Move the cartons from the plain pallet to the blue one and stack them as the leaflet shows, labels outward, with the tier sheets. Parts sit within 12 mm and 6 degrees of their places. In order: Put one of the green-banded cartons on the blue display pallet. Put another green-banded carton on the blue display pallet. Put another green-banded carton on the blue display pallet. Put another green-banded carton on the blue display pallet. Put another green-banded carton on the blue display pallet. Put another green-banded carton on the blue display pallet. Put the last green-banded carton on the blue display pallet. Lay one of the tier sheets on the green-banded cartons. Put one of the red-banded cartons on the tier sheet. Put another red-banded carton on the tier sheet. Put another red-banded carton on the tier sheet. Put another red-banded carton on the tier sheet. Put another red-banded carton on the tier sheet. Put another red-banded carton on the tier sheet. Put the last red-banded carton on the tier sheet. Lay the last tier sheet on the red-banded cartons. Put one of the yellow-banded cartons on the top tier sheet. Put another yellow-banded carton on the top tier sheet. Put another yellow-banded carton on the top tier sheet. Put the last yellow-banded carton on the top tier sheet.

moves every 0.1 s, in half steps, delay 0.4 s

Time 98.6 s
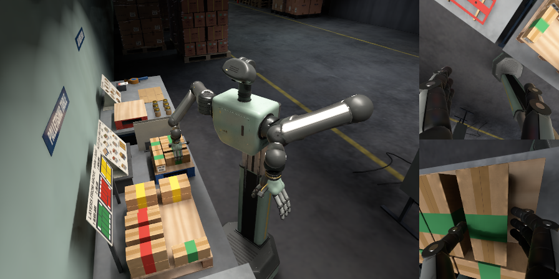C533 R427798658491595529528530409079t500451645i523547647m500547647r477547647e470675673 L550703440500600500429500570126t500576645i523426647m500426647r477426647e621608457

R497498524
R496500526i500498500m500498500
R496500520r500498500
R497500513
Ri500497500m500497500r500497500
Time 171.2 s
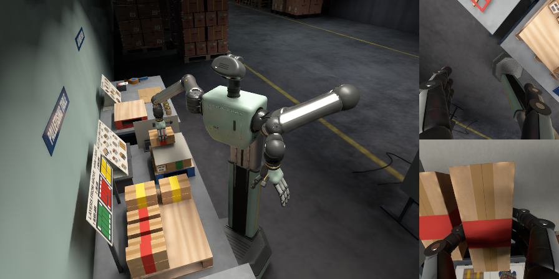C533 R397778689500600500529500404066t500456645i523540647m500540647r477540647e457664680 L552703454500600500420500560126t500576645i523426647m500426647r477426647e621608480

hold
hold
hold
R500498500
hold
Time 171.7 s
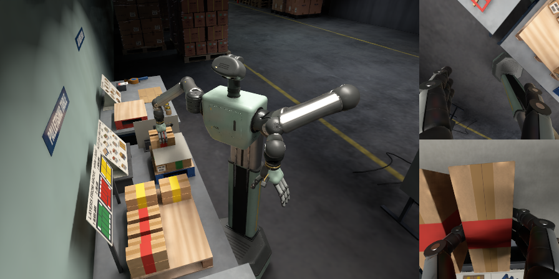C533 R397783689500600500529500404066t500456645i523540647m500540647r477540647e455667679 L553703454500600500420500560126t500576645i523426647m500426647r477426647e621608480

hold
hold
R501496499
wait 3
Rt500516498i500491499m500492499r500492499
R501500501t500508500i500496500m500496500r500496500
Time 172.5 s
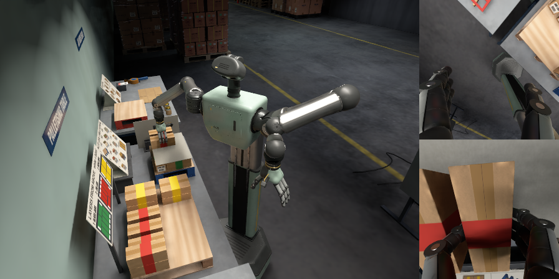C533 R396783689500600500529500404066t500456645i523540647m500540647r477540647e455667679 L552703454500600500420500560126t500576645i523426647m500426647r477426647e621608480

Rt500499500i500501500m500500501r500500501
Rm500501500r500501500
Rt500499500
Rt500499500i500501500m500501500r500501500
R501498499t500499500i500501500m500501500r500501500
R501498499t500495500i500506500m500506500r500506500
Rt500495500
hold
Rt500499500i500502500
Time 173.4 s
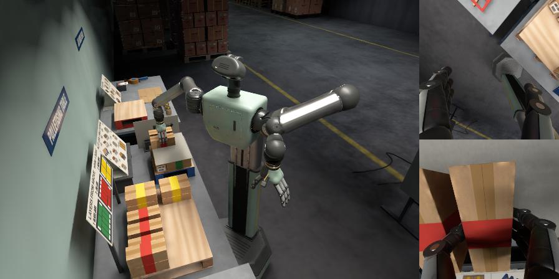C533 R396783690500600500529500404071t500454645i523542647m500542647r477542647e455667679 L552703454500600500420500560126t500576645i523426647m500426647r477426647e621608480

R503496500510500504500t500501500
R505490497523500507500
R505482494532500509500
R504476493536500511500
R504474493536500511500e492466501
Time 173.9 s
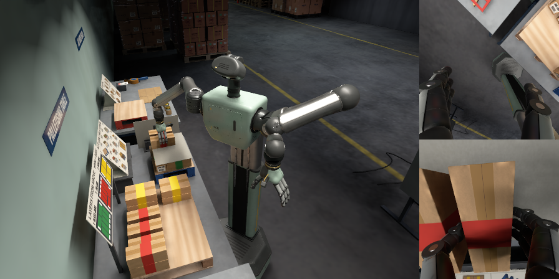C533 R396783690500600501529501404080t500450645i523547647m500547647r477547647e455667679 L552703454500600500420500560126t500576645i523426647m500426647r477426647e621608480

R504476493535500512500e483464498
R501484496525500508500
R499492504510500504500
R497498516
R496498523
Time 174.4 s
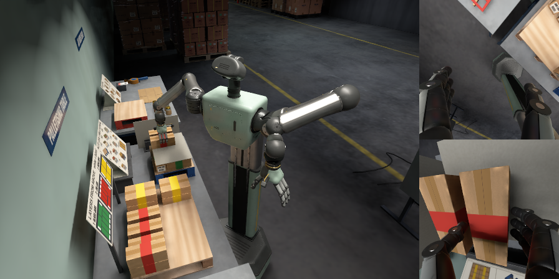C533 R397777689490593534528536411079t500451645i523547647m500548647r477548647e457659680 L553703454500600500420500560126t500576645i523426647m500426647r477426647e621608480

R494498524m500499500r500499500
R496500523i500499500
R495500517
R498500511i500498500m500498500r500498500
hold
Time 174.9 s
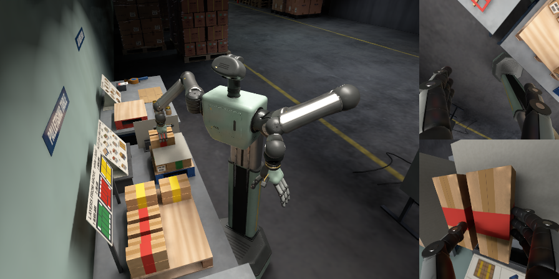C533 R396776692488592538527540412080t500451645i523548647m500549647r477549647e456658680 L553703454500600500420500560126t500576645i523426647m500426647r477426647e621608480

hold
R501494499m500498500r500498500
R502470494
R505444483500498500500m500498500r500498500e497442495
R501434453499484499500m500499500r500499500e485414487
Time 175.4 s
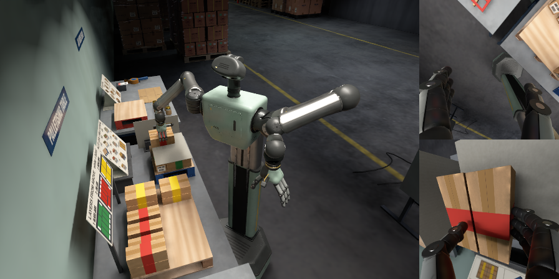C533 R395776695488592538527540412080t500451645i523548647m500548647r477548647e456658680 L553703454500600500420500560126t500576645i523426647m500426647r477426647e621608480

R497440419496468499500i500501500m500501500e489426485
R491464396494454498500m500501500r500501500e499460492
R487488385493446496500e496486496
R487498382493444493500e478498494
R484500382493444493500e471502493
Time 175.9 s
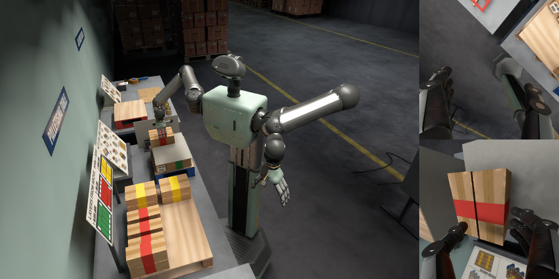C533 R395764685484592535537539416078t500451645i523547647m500547647r477547647e455644678 L552703454500600500420500560126t500576645i523426647m500426647r477426647e620608480

R486502380493442493500e467506492
R489500383494444495500e461508490
R490500379495444493500e447512485
R490500379497442492500e439516481
R490500382497444492500e433520476
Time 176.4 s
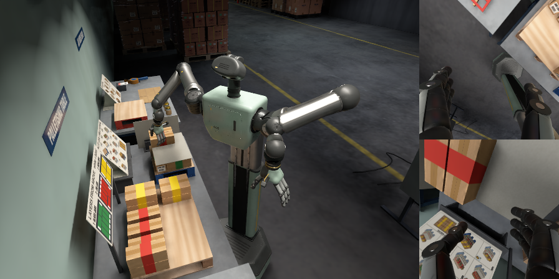C533 R391762653475595519577531444079t500451645i523548647m500547647r477547647e449642676 L552703454500600500420500560126t500576645i523426647m500426647r477426647e621608480

R490500379497444492500e430526470
R489500380498444493500e424530462
R491500380499442492500e421534457
R493498381501444493500e417534445
R494500380501444493500e418542438
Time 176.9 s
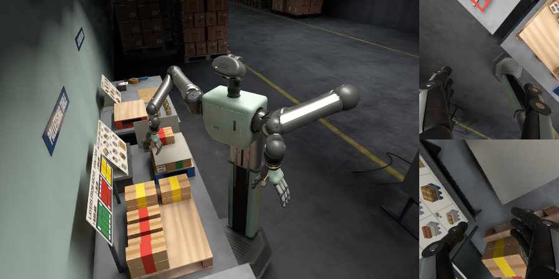C533 R387763619476597503597524491079t500451645i523548647m500547647r477547647e432647670 L552703454500600500420500560126t500576645i523426647m500426647r477426647e621608480

R497500377502444491500
R493496376504444493500
R494500380504444493500
R497500377504444493500
R500500377505444494500
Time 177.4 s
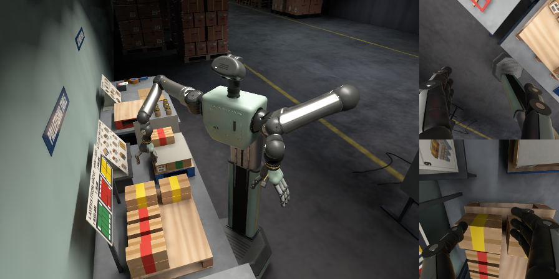C533 R385763586486599493589516543079t500451645i523548647m500547647r477547647e410658654 L552703454500600500420500560126t500576645i523426647m500426647r477426647e621608480

R500498374507444495500e444536376
R500498374507442498500e454526368
R501498375507442498500e465520362
R503500382507448498500e475500363
R504498394506454500500e485480369
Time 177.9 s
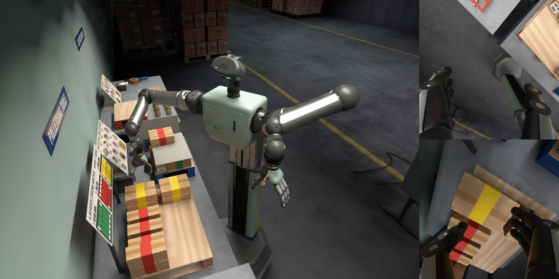C533 R384763552496600493555508583079t500451645i523548647m500547647r477547647e392669625 L552703454500600500420500560126t500576645i523426647m500426647r477426647e621608480

R502496416504462501500e495476394
R503496439503472500500e501486418
R503500473503486500500
hold
R500498503
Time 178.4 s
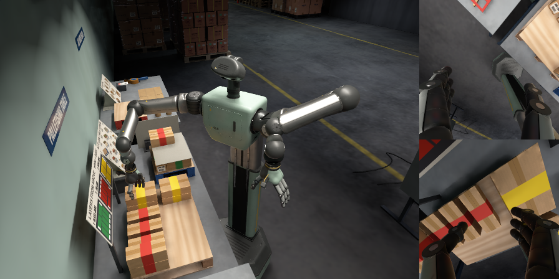C533 R384763523500600499514501599079t500451645i523548647m500547647r477547647e387669596 L552703454500600500420500560126t500576645i523426647m500426647r477426647e621608480

R500498503497500500500
hold
hold
hold
hold
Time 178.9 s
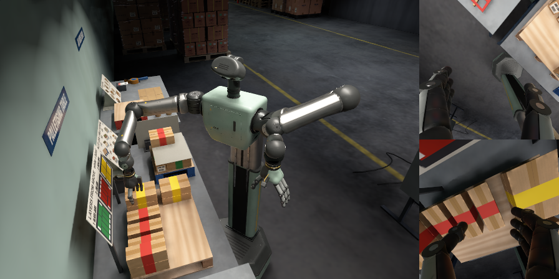C533 R385763518500600500505500600079t500451645i523548647m500547647r477547647e387667586 L553703454500600500420500560126t500576645i523426647m500426647r477426647e621608480

R499498504
hold
hold
hold
B500500501
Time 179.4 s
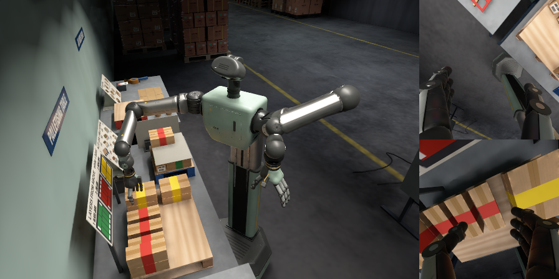C533 R384763518500600500505500600079t500451645i523548647m500547647r477547647e387667586 L553703454500600500420500560126t500576645i523426647m500426647r477426647e621608480

B501503510
B502508525
B502514542
B502519556
B503521563
B503521564
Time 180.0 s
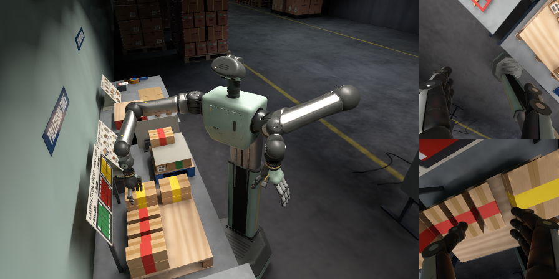C533 R385763515500600499503501600079t500451645i523548647m500547647r477547647e388667581 L555703454500600500419500558126t500576645i523426647m500426647r477426647e625608482

B503520560
B503517551
B502512538
B501506521
hold
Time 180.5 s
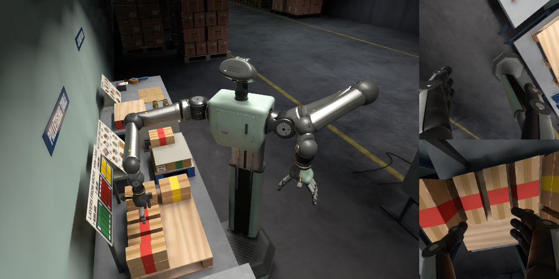C533 R411763477500600500481500598079t500451645i523548647m500547647r477547647e398667541 L589704454500600500408500540126t500576645i523426647m500426647r477426647e651608498

hold
hold
hold
R504498501
hold
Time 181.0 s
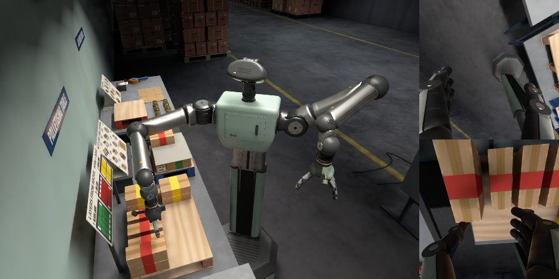C533 R423763463500600500472500596079t500451645i523548647m500547647r477547647e403667529 L603703457500600500405500531126t500576645i523426647m500426647r477426647e659608505

hold
hold
hold
R485504481
R472508459
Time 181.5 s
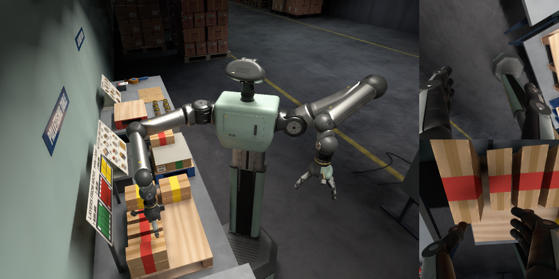C533 R423763463500600500472500596079t500451645i523548647m500547647r477547647e403667529 L603703457500600500405500531126t500576645i523426647m500426647r477426647e659608505

R461512444500502500500e526496443
R457512437e533488436
R461508444e532496443
R472506462e525508460
R485502481
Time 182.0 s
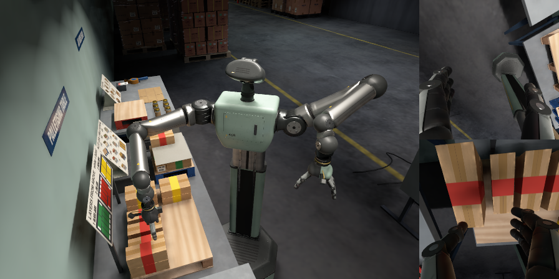C533 R418765458501600500472500596079t500451645i523548647m500547647r477547647e406667523 L602703458500600500405500531126t500576645i523426647m500426647r477426647e659608504

hold
hold
hold
R504502496501500501500
R506506487
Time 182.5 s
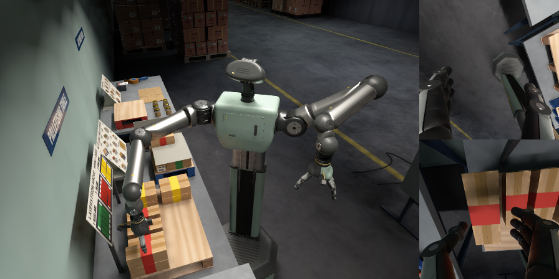C533 R411767446501600500473500596079t500451645i523548647m500547647r477547647e411667514 L603703457500600500405500531126t500576645i523426647m500426647r477426647e659608505

R506522490501498501500
R501540499
R500554503
R500556503
R500546503
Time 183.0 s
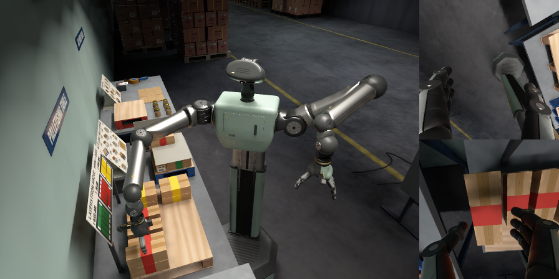C533 R411768445500600500473500596079t500451645i523548647m500547647r477547647e413667512 L602703457500600500405500531126t500576645i523426647m500426647r477426647e659608505

R500532503
R500516503
hold
hold
hold
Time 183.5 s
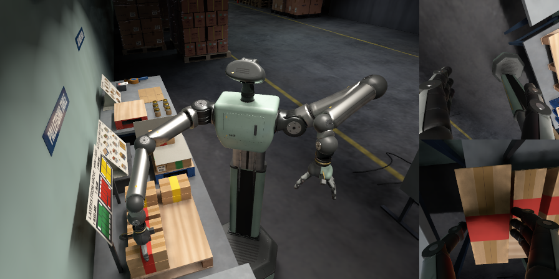C533 R411782444500600501472499596079t500451645i523548647m500547647r477547647e417676509 L602703457500600500405500531126t500576645i523426647m500426647r477426647e659608505

Rt500502500i500498500m500498500r500498500
Rt500505500i500495500m500495500r500495500
hold
Rt500504500i500495500m500495500r500495500
Rt500498500i500495500m500495500r500495500
Rt500499500i500499500m500499500r500499500
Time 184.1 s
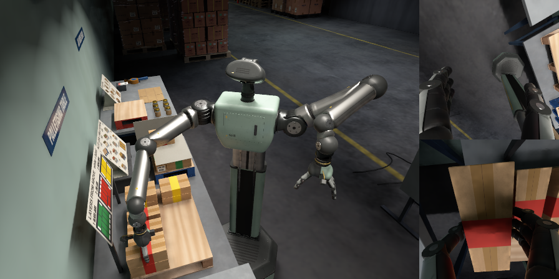C533 R411783444499600501472499596076t500452645i523546647m500546647r477546647e417676509 L602703457500600500405500531126t500576645i523426647m500426647r477426647e659608505

Rt500506500i500497500m500497500r500497500
R501498501t500515499i500494500m500494500r500494500
Rt500519498i500491499m500491499r500491499
Rm500491499r500491499
Rt500519497i500488498m500487498r500487498
Ri500488499
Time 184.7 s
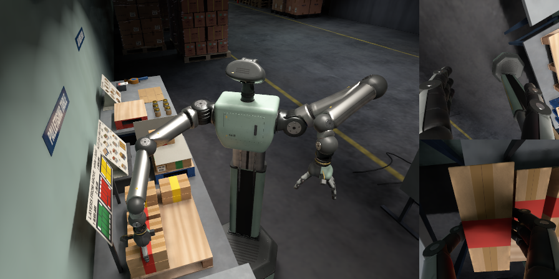C533 R411783444499600501472499596068t500455645i523541647m500541647r477541647e417676509 L602703457500600500405500531126t500576645i523426647m500426647r477426647e659608505

Rm500488499r500488499
Rt500518498i500489499m500489499r500489499
Rt500517498i500490499r500490499
R501496501m500490499
Rt500516498i500491499
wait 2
R502466504500502500500
R500436516500506500500
R489430554500522500500
R480444598500536500500r500491499
R473460621499546499500
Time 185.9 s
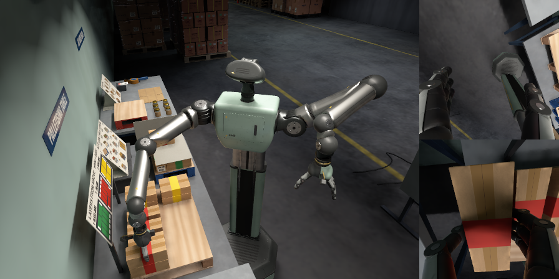C533 R411783444499600501472499596066t500456645i523540646m500540646r477540646e416675509 L602703457500600500405500531126t500576645i523426647m500426647r477426647e659608505

R474472629499550499500
R475480633501552499500
R481482627501550499500
R481480630501552499500e479486620
R485478626500550500500
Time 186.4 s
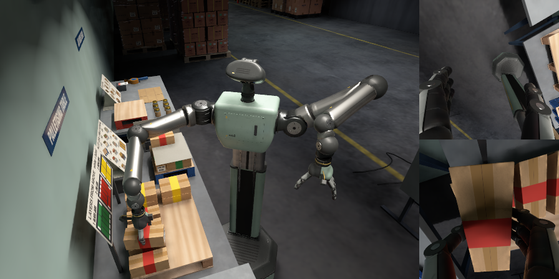C533 R407769465500600500501500600066t500456645i523540646m500540646r477540646e400668536 L602703458500600500405500531126t500576645i523426647m500426647r477426647e659608505

R485480631500550500500
R485484631501550499500
R485488631501552499500
R489492630500552500500e531490619
R491494631500550500500e541494619
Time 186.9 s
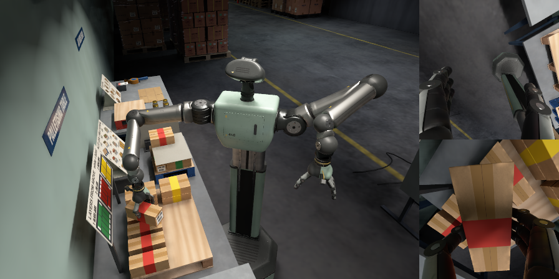C533 R401764500500600500547500588066t500456645i523540646m500540646r477540646e395665571 L602703457500600500405500531126t500576645i523426647m500426647r477426647e659608504

R492494627500550500500e549494613
R493494628500550500500e562488608
R495496629501552499500e567486602
R498496629501550499500e574484595
R496496631501552501500e582484591
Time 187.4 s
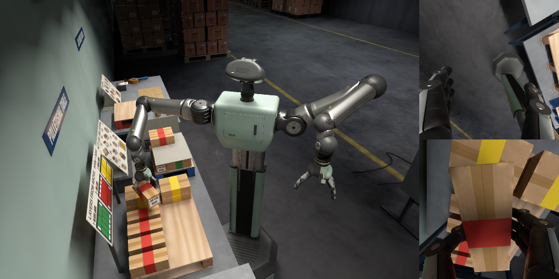C533 R397763535500600500583500556066t500456645i523540646m500540646r477540646e405662605 L602703458500600500405500531126t500576645i523426647m500426647r477426647e659608504

R498496629501552501500e584486580
R501496632500552500500e591484575
R502496630500550500500e589486563
R502496627501550501500e582492549
R505500630501552501500e570468535
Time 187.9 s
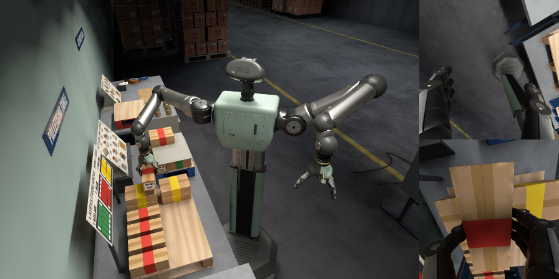C533 R395763570500600500600500510066t500456645i523540646m500540646r477540646e426658631 L602703458500600500405500531126t500576645i523426647m500426647r477426647e658608504

R508502627500552500500e549434517
R506508626500550500500e527420500
R506512623501550501500e508430488
R508510627501552501500e496442483
R510512624500550500500e489456482
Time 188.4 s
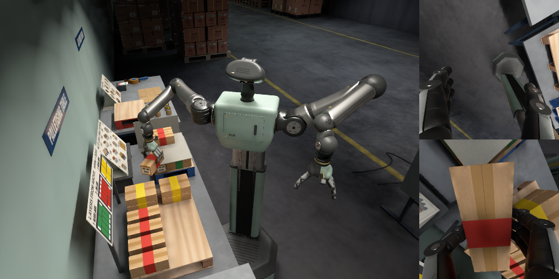C533 R396763602500600500594500466066t500456645i523540646m500540646r477540646e444654643 L602703458500600500405500531126t500576645i523426647m500426647r477426647e658608504

R512512628501550501500e480468480
R513512627501550501500e485492490
R513512621501548501500e503520508
R512516604501542501500
R510524576501530501500
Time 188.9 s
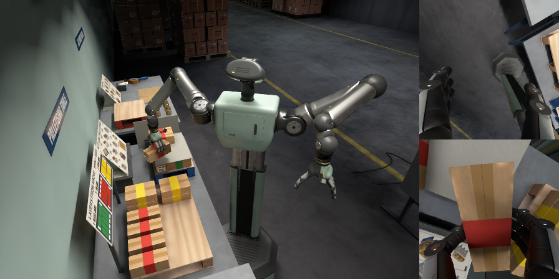C533 R398768640501600500564500423066t500456645i523540646m500540646r477540646e444636639 L602703458500600500405500531126t500576645i523426647m500426647r477426647e658608504

R507530546501518501500
R504520520501508501500
hold
hold
hold
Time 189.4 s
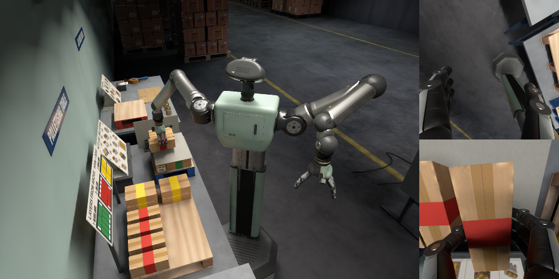C533 R400774668500600500531500405066t500456645i523540646m500540646r477540646e445645642 L602703458500600500405500531126t500576645i523426647m500426647r477426647e658608504

R501494499500500500500
hold
R504500501
R507510504
R509516508499500499500
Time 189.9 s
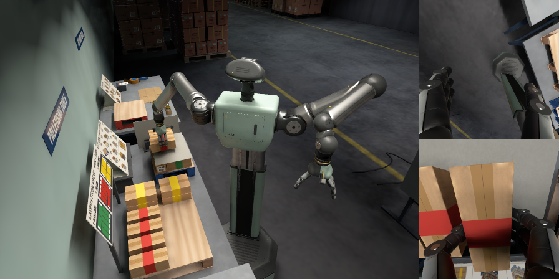C533 R400776669500600501529501404066t500456645i523540646m500540646r477540646e445646642 L602703458500600500405500531126t500576645i523426647m500426647r477426647e658608504

R509516508
R506516505
R504520501
R501516499
hold
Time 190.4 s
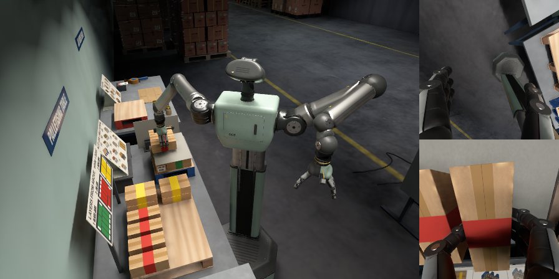C533 R402780671501600500529500404066t500456645i523540646m500540646r477540646e445650643 L602703458500600500405500531126t500576645i523426647m500426647r477426647e658608504

hold
hold
hold
R500496500
hold
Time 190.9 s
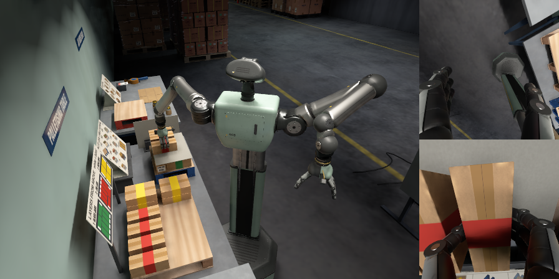C533 R402783671500600500529500404066t500456645i523540646m500540646r477540646e445653643 L602703458500600500405500531126t500576645i523426647m500426647r477426647e658608504

hold
hold
R501496499
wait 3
R501498499t500511499i500494500m500493500r500494500
Rt500503500i500498500m500498500r500498500
Rt500499500i500501500m500501500r500501500
hold
Ri500501500m500501500r500501500
Rt500499500i500501500m500501500r500501500
Rt500497500i500504500m500504500r500504500
Rt500495500i500506500m500507500r500507500
Rm500506500r500506500
Rt500498500m500503500r500503500
R501498501503500500500t500501500m500501500r500501500
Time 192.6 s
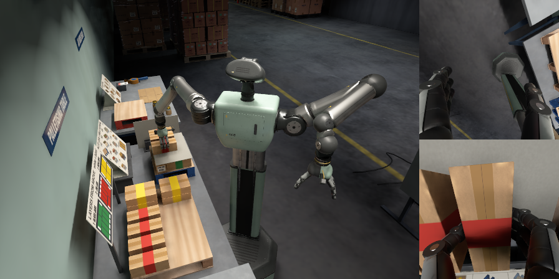C533 R402783671500600500529500404072t500453645i523542647m500542647r477542646e445652643 L602703458500600500405500531126t500576645i523426647m500426647r477426647e658608504

R503492500516500506500
R504486496529500510500
R504480493533500511500
R504478493535500512500
R502476491535500512500
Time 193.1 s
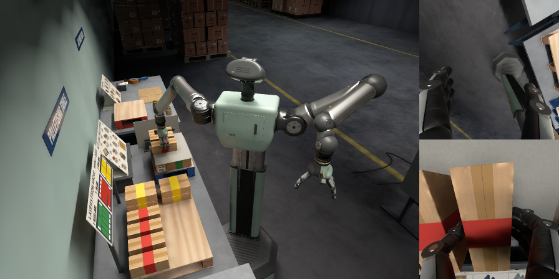C533 R402782671499600505529505405079t500450645i523547647m500547647r477547646e445651643 L602703458500600500405500531126t500576645i523426647m500426647r477426647e658608504

R504480493532500509500e479476484
R500490500519500506500e471486482
R496496510e479492487
R494498522
R493498529
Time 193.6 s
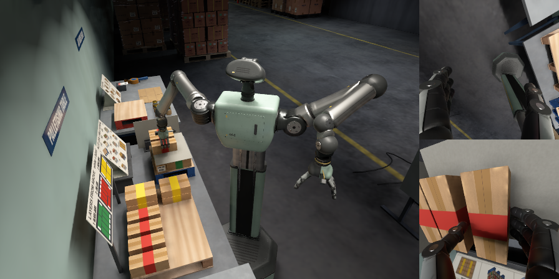C533 R403777670489593535527537411079t500451645i523547647m500547647r477547646e444642641 L603703458500600500405500531126t500576645i523426647m500426647r477426647e658608504

R495500527
R493500523i500499500m500499500
R497500513
R499500507m500498500r500498500
R499498504i500498500
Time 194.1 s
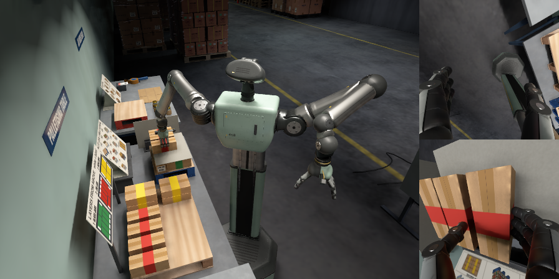C533 R401776675488592538527540412080t500451645i523548647m500548647r477549646e442642640 L602703458500600500405500531126t500576645i523426647m500426647r477426647e658608504

hold
hold
Rm500498500r500498500
hold
R501498499i500498500
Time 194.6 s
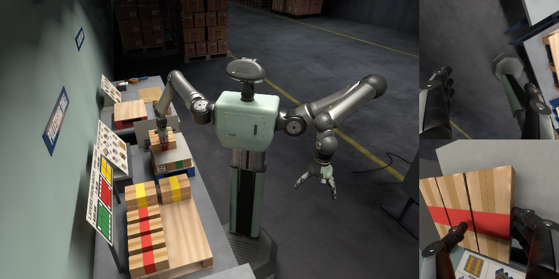C533 R400776677488592538527539412079t500451645i523548647m500548647r477548646e442642640 L602703458500600500405500531126t500576645i523426647m500426647r477426647e658608504

R502476494m500497500r500497500
R505448486r500497501
R502436459500488500500i500499500m500499500r500499500e493430472
R496440429499474499500i500501500m500501500r500501500e466416445
R491464399494464498500e442430430
R490496384494458498500e451464446
R487512379496452496500m500501500e470486468
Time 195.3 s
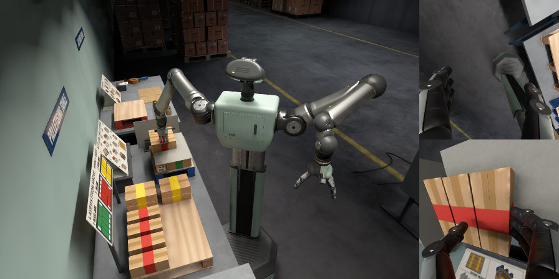C533 R401769675488592538527540412077t500451645i523547646m500546646r477546647e442633637 L602703458500600500405500531126t500576645i523426647m500426647r477426647e658608504

R489512380494452495500
R491510380493452496500
R493510379493450496500
R493510379496450496500e475508483
R493510379497452495500e473512482
